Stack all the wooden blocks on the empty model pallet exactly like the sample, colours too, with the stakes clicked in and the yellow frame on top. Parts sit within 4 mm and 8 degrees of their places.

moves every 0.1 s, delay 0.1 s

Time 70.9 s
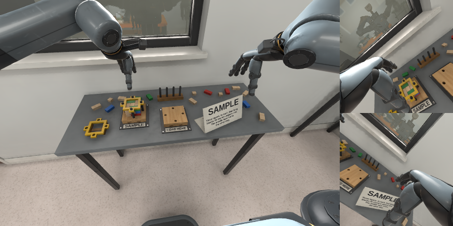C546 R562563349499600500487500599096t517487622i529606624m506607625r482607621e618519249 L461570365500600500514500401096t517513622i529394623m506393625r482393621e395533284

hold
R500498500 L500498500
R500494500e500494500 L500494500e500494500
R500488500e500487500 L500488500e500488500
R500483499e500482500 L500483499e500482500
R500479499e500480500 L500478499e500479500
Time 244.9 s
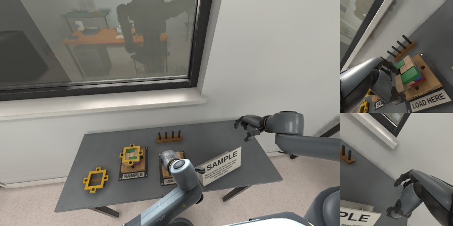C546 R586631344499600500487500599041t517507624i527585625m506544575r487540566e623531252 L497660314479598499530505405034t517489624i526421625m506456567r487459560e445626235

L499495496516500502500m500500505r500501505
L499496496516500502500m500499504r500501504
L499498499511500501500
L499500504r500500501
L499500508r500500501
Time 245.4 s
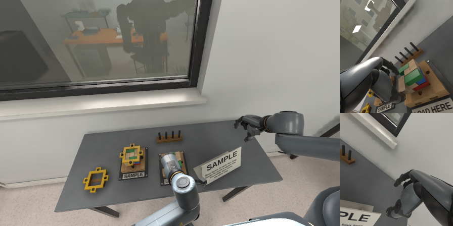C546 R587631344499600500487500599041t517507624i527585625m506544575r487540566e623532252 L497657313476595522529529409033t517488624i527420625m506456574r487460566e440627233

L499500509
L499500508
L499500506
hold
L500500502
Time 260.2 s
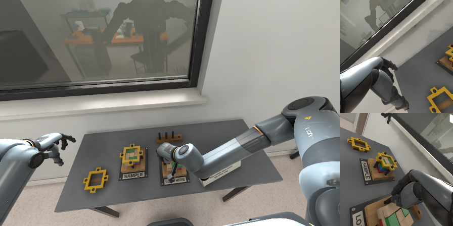C546 R492655320495600508427491568000t517538623i524553625m506557625r486543556e592565308 L388630317500600500513500401077t517508623i529398625m506430619r487460567e395603206

Lm500483500
hold
Rt502516494i499491497m500491496 L502500500t500497501i500503501m500505499
R500498500t500504499i500498499m500498499 L506500502500501500500t500492502i499509501m500512500
R500499500t500499500i500501500m500501500 L513500505501503500500t500489501i499511501m500512500
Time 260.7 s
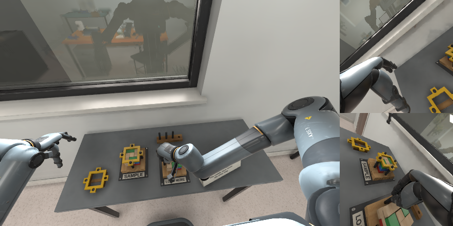C546 R492655320495600508427491568000t517538623i524553625m506557625r486543556e592565308 L388631317500600500513500401096t517512622i529395624m506395624r487460567e395603206

Rt500499500i500501500m500502500 L523500510501504500500t500489501i499512500m500513500
Rt500499500i500502500m500502500 L534500515501504500500t500489500i499511500m500512500
Rt500499499i500502499m500502499 L545501520501505500500t500489500i499511500m500512500
R501499500t500494499i501511500m500506499r500499502 L552501524501505500500t500489500i499511500m500512500
R501498500t500487500i502518500m500511500r500499505 L556502525501505500500t500490500i499511500m500512500
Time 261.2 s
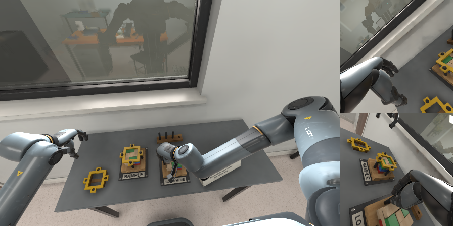C546 R492654320495600508427491568007t516535624i524556625m506560625r486543556e592565308 L403631324500600502506502400063t517495624i527414625m506416625r487460567e396606213

R501496500t500483500i502518500m500515500r500499505 L557503525502506500500t500490500i499511500m500512500
R500490500t500482501i502516500m500517500r500499505 L556504525502506500500t500491500i499512500m500505500
R502482501500501500500t500483500i501515500m500517500r500499505e503484501 L555504525501505500500t500491500i499506500m500505500
R509473507499504500500t500489500i501510500m500511500r500499504 L555505525501505499500t500501500m500501500
R519468514499507500500m500505500r500499503 L557507525502505499500t500496499i500504499m500505499r500500499
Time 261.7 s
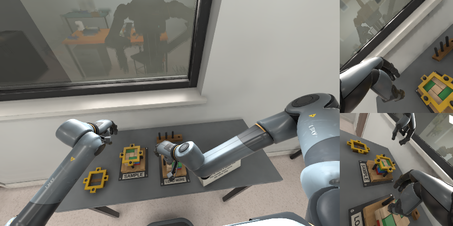C546 R492650320495600508428491569051t516513624i527580625m506581625r487541563e592561308 L434633338499600503496503400033t517480624i526431625m506430625r487460567e401613233

R533470521499509499500 L557508524502505500500t500497500i500502500m500502500r500499500
R543474526499510499500 L556510524502505500500t500494500i500501500r500500501
R549478527498510500500e529469469 L555512524502506499500t500498500i500501500r500500501
R552482525498510500500 L552515523501505499500t500498500i500499500
R554485523499511499500 L546519521501505499500
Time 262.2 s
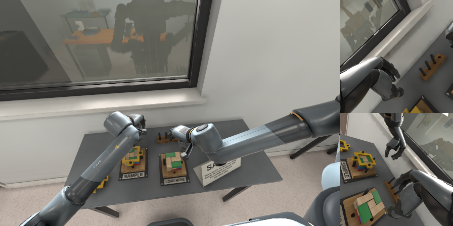C546 R511635332497600506440493580062t516508623i527586625m506586625r487540566e606545297 L464638352500600506486506401026t517476624i525433625m506433625r487460567e415617252

R556487520499511499500 L538521518502505499500i500499500
R557489517498510499500 L527522512502504499500t500499500
R558491514498510499500 L516520507
R558493511499510499500 L507516503501501499500
R559495509499511500500 L501510501
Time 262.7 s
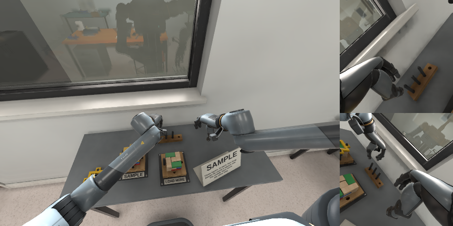C546 R542628342499600503456496590062t516508623i527586625m506586625r487540566e619536274 L483649360501600507479507403025t517474624i525432625m506433625r487460567e426617261

R560497506499511500500 L500505500500501500500
R559499503499511499500 L500502500
R554502500498510499500 L500501500
R547505498498509499500
R535507496499508500500 L499500500
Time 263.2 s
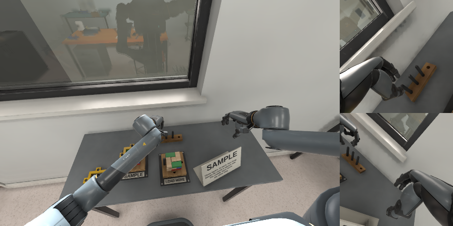C546 R574627345499600501475499597062t516508623i527586625m506586625r487540566e623532256 L484652361501600507478508403025t517474624i525432625m506433625r487460567e426617261

R525508496499507500500
R514508497499505499500
R507507498500503499500
R502504500500502500500
hold
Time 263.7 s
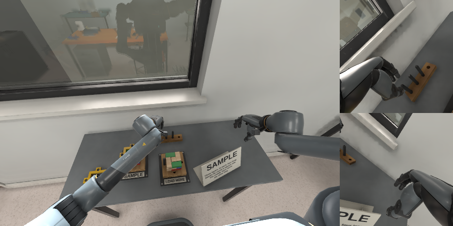C546 R586631344500600500486500599062t516508623i527586625m506586625r487540566e623531252 L483652361501600508478508403025t517474624i525432625m506433625r487460567e426617261

R500500500
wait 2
L500502500
L501505499
L501509498
L501512499
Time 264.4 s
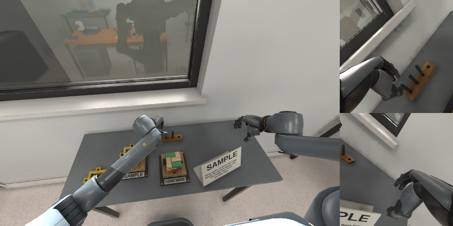C546 R586631344499600500487500599062t516508623i527586625m506586625r487540566e623532253 L484653361501600507478508403025t517474624i525432625m506433625r487460567e426617261

L500512499
L500510499
L500506500
L500504500
hold
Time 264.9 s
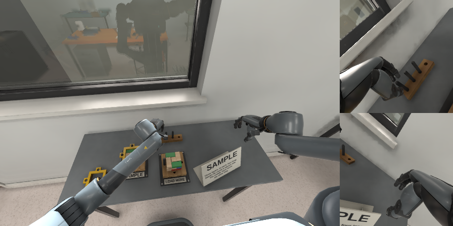C546 R586631344500600500487500599062t516508623i527586625m506586625r487540566e623532253 L484658360501600507478507403025t517474624i525432625m506433625r487460567e427618259

hold
hold
Lt500495500i499505500m500505500
hold
Lt500495500i499506500m500505500
Lt500495500i499506500m500505500
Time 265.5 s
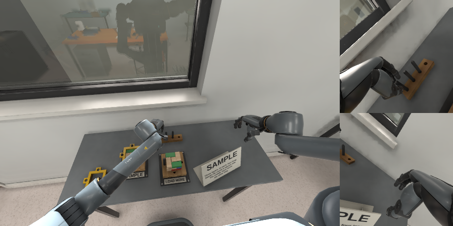C546 R586631344499600500487500599062t516508623i527586625m506586625r487540566e623532253 L484659360501600507478508403017t517470624i525436625m506437625r487460567e427618259

Lt500495500i499506500m500505500
Lt500495500i499506500m500505500
Lt500495500i499506500m500505500
Lt500499500i499506500m500505500
Lt500494498i500504498m500502498r500500499
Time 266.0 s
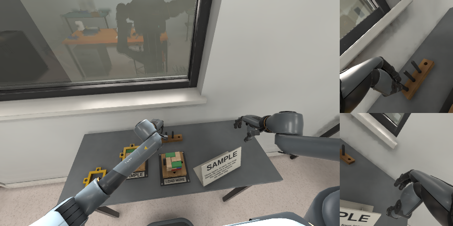C546 R586631344499600500487500599062t516508623i527586625m506586625r487540566e623532253 L484659360501600508478508403005t517465624i524444626m506443625r487460567e427618259

Lt502484494i499507496m500506496r500500497
Lt503474489i499510494m500509494
Lt503474489i499512495m500511495r500500497
L500497500r500500497
L500493500t503477490i499513495m500511494r500500497
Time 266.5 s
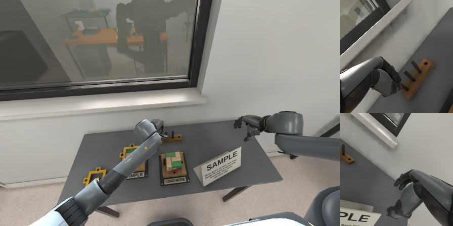C546 R586631344499600500487500599062t516508623i527586625m506586625r487540566e623532253 L484659360501600507478508403001t517462623i524445624m506444624r487460564e427618259

L500485500m500512494r500500497
L501475498500501500500r500500497
L506468493500503500500
L514465484500505500500r500499497e495497503
L522467475500507500500
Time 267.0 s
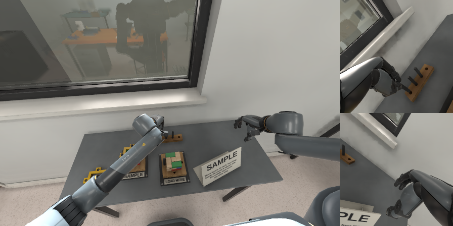C546 R586631344500600500487500599062t516508623i527586625m506586625r487540566e623532253 L486647358502600508475508404001t517462623i524446625m506444624r487460559e426617260

L527473469500508500500
L530480465500508500500r500499499
L532485464499508500500
L533489463499509500500
L534493463500509500500
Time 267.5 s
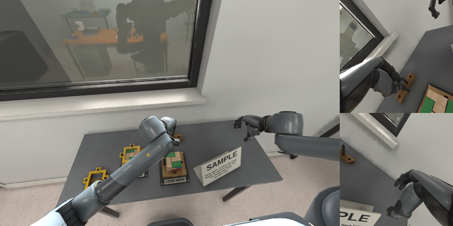C546 R586631344499600500487500599062t516508623i527586625m506586625r487540566e623532253 L502635341503600508461508408001t517462623i524446625m506444624r487458557e427619259

L531500465500509500500
L529505467499508500500
L523513475499507500500
L513522485500506500500
L505527494
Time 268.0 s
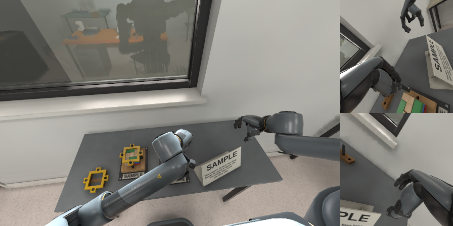C546 R586631344499600500487500599062t516508623i527586625m506586625r487540566e623532253 L516638324504600507447508415001t517462623i524446625m506444624r487458557e431621255

L501526498
L500521500
L500513500
L500507500
hold
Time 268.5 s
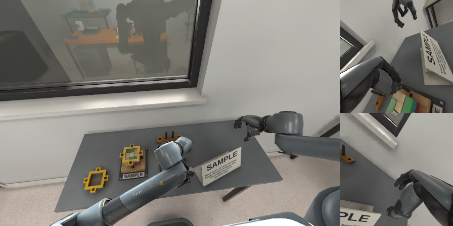C546 R586631344500600500487500599062t516508623i527586625m506586625r487540566e623532253 L517648323504600507446508416001t517462623i524446625m506444624r487458557e430622251

L500501500
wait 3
L499501500
L497502500
L496504500499500500500
L496504500
